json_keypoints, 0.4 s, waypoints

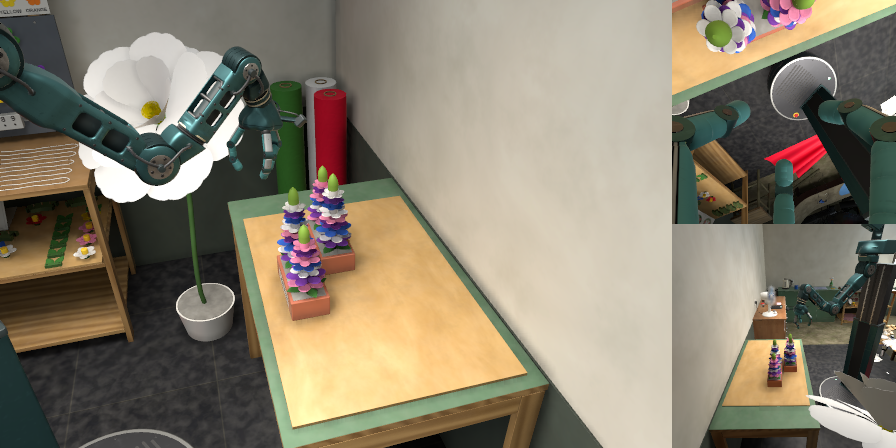R 528 -106 1134, -23 -4 -97, -96 -14 23, 70, tips 0 -43 153, 37 22 152, -37 22 152. Base. Camera -191 -1028 1731, 61 57 -55, 68 -73 -1
{"arm": {"points": [555.2, -100.8, 1250.7, 571.3, -99.2, 1123.6, 485.0, -112.0, 1144.1], "thumb": [0.0, -42.8, 152.6], "index": [37.4, 21.6, 152.1], "middle": [-37.5, 21.6, 152.3]}, "base": [0.0, 0.0, 0.000]}

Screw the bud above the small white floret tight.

{"done": true}
